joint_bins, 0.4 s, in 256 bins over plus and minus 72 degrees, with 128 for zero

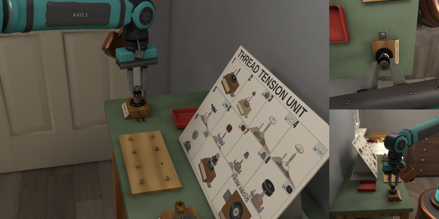R joints -48 7 94 0 79 -68, 508 502 87, 0 0 -100, -89 -45 0, 26. Camera 664 -533 616, -6 86 -50, 100 8 2

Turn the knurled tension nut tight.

128 128 128 128 128 42 60
